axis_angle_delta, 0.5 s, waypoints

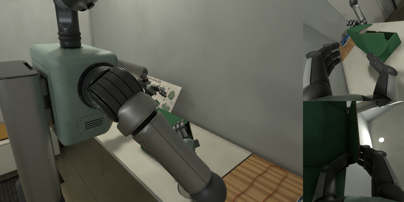R 513 -73 220, 38 76 53, -80 -2 60, 16, tips 0 -18 145, 23 11 145, 0 16 147, -23 16 147. L 606 211 241, -24 -95 -21, -54 31 -78, 70, tips 0 44 145, 23 -43 147, 0 -43 147, -23 -43 147. Base. Camera -161 -653 702, 59 71 -38, 78 -63 2

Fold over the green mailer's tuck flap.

right position: 0.8 -0.1 2.2; rotation: -0.04 1.00 -0.01 37.8; gripper: 5.0; thumb: 0.0 -1.9 0.0; index: 0.0 2.6 0.0; middle: 0.0 1.9 0.0; ring: 0.0 1.9 0.0
left position: 0.0 0.0 0.0; rotation: -0.11 0.93 0.35 0.1; gripper: 7.0; thumb: 0.0 0.0 0.0; index: 0.0 0.0 0.0; middle: 0.0 0.0 0.0; ring: 0.0 0.0 0.0
base: 0.0 0.0 0.0
